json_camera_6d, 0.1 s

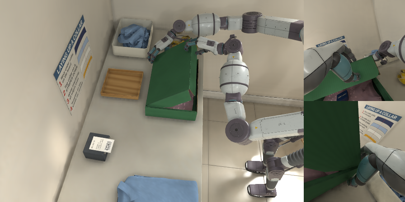R 37 -280 1737, -29 72 63, -77 22 -60, 80, tips 21 8 153, 30 108 154, 6 108 154. L 240 -300 1517, -47 18 86, 83 41 37, 49, tips 22 -23 153, 30 -92 155, 6 -92 155. Base. Camera 1290, 0 -60 -80
{"right": {"position": [0.037, -0.280, 1.737], "rotation": [0.570, 0.658, -0.492, -0.771, 0.221, -0.598], "gripper": 0.080, "thumb": [0.021, 0.008, 0.153], "index": [0.030, 0.108, 0.154], "middle": [0.006, 0.108, 0.154]}, "left": {"position": [0.240, -0.300, 1.517], "rotation": [0.281, -0.896, 0.343, 0.835, 0.405, 0.373], "gripper": 0.049, "thumb": [0.022, -0.023, 0.153], "index": [0.030, -0.092, 0.155], "middle": [0.006, -0.092, 0.155]}, "base": [0.000, 0.000, 0.000]}

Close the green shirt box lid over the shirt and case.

{"right": {"position": [0.037, -0.279, 1.737], "rotation": [0.572, 0.658, -0.490, -0.769, 0.222, -0.599], "gripper": 0.080, "thumb": [0.021, 0.008, 0.153], "index": [0.030, 0.108, 0.155], "middle": [0.006, 0.109, 0.154]}, "left": {"position": [0.250, -0.285, 1.537], "rotation": [0.299, -0.887, 0.352, 0.795, 0.436, 0.423], "gripper": 0.049, "thumb": [0.022, -0.022, 0.153], "index": [0.030, -0.092, 0.155], "middle": [0.006, -0.092, 0.154]}, "base": [0.000, 0.000, 0.000]}
